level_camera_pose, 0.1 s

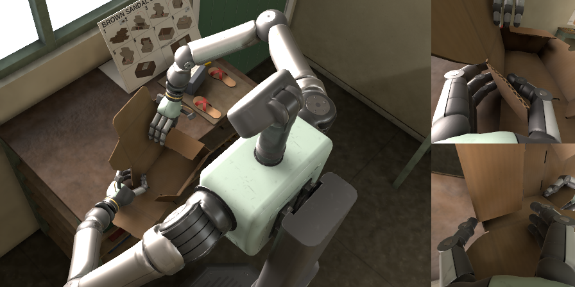R -60 1410 1042, -18 93 -31, -45 -36 -82, 95, tips 0 -58 145, 23 55 147, 0 55 147, -23 55 146. L -142 1468 897, 47 20 86, 88 0 -48, 19, tips 0 16 142, 23 -27 146, 0 -21 145, -23 -17 145. Base. Camera 2348, 7 81 58, 100 -8 0
R485853511482593469455464418095t500500500i500500500m500500500r500500500 L465867474547520586588500452019t500500500i500500500m500500500r500500500 B500500500

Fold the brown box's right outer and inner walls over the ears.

R485852511482593469455464418094t500503500i500499500m500499500r500498500 L464867474547520586588500452017t500500501i500503500m500501500r500502500
